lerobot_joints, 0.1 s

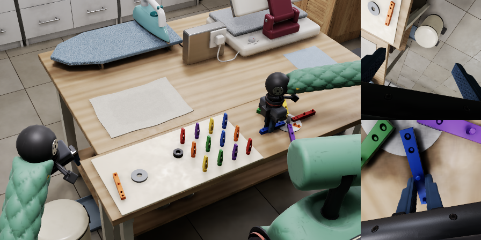R joints 121 53 -125 119 -79 73 143, 667 -261 16, 0 0 -100, -100 -10 0, 15. L joints 128 99 -85 125 -71 103 -133, 454 567 295, 37 -16 -91, -23 94 -26, 110. Torso joints 454. Base. Camera -440 630 1214, 69 -32 -65, -40 -92 3
{"right_j1.pos": 121.0, "right_j2.pos": 52.8, "right_j3.pos": -125.2, "right_j4.pos": 119.2, "right_j5.pos": -78.5, "right_j6.pos": 72.9, "right_j7.pos": 143.4, "right_grip.pos": 13, "left_j1.pos": 127.7, "left_j2.pos": 99.5, "left_j3.pos": -84.8, "left_j4.pos": 125.1, "left_j5.pos": -71.5, "left_j6.pos": 103.5, "left_j7.pos": -132.6, "left_grip.pos": 100, "t1.pos": 453.8, "forward.pos": 0.0, "left.pos": 0.0, "turn_left.pos": 0.0}

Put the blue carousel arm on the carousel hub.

{"right_j1.pos": 121.0, "right_j2.pos": 52.8, "right_j3.pos": -125.2, "right_j4.pos": 119.1, "right_j5.pos": -78.5, "right_j6.pos": 73.0, "right_j7.pos": 143.4, "right_grip.pos": 23, "left_j1.pos": 127.7, "left_j2.pos": 99.5, "left_j3.pos": -84.8, "left_j4.pos": 125.1, "left_j5.pos": -71.5, "left_j6.pos": 103.5, "left_j7.pos": -132.6, "left_grip.pos": 100, "t1.pos": 453.8, "forward.pos": 0.0, "left.pos": 0.0, "turn_left.pos": 0.0}
